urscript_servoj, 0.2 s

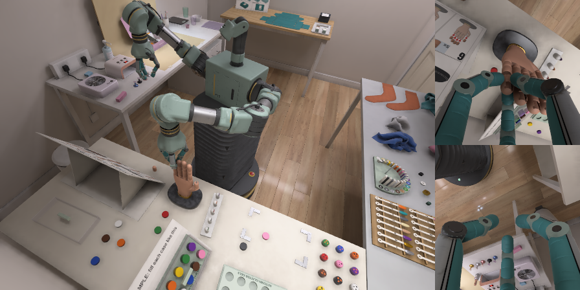R joints 149 46 -114 104 -91 125 -127, 375 -252 322, 0 1 -100, 74 -67 -1, 28, tips 0 -22 147, 19 11 147, -19 11 146. L joints 110 20 -89 63 -127 133 160, 590 148 221, 1 2 -100, -96 28 -1, 12, tips 0 13 146, 12 -7 146, -13 -7 146. Torso joints 215. Base. Camera 891 552 844, -55 -40 -73, -63 77 6
servoj([2.5919, 0.7945, -1.9881, 1.8228, -1.5914, 2.1809, -2.2238]) # right
rq_move(205) # right
set_thumb([0.000, -0.022, 0.147]) # right
set_index([0.019, 0.011, 0.147]) # right
set_middle([-0.019, 0.011, 0.146]) # right
servoj([1.9173, 0.3477, -1.5563, 1.0982, -2.2120, 2.3166, 2.7864]) # left
rq_move(234) # left
set_thumb([0.000, 0.013, 0.146]) # left
set_index([0.012, -0.007, 0.146]) # left
set_middle([-0.013, -0.007, 0.146]) # left
set_torso([0.215])
set_base([0.000, 0.000, 0.0000])

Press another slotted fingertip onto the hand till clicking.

servoj([1.9015, 0.3522, -1.5488, 1.1111, -2.2156, 2.3047, 2.8020]) # left
rq_move(254) # left
set_thumb([0.000, -0.003, 0.138]) # left
set_index([-0.008, 0.004, 0.133]) # left
set_middle([0.007, 0.004, 0.132]) # left
set_base([0.000, 0.000, 0.0001])
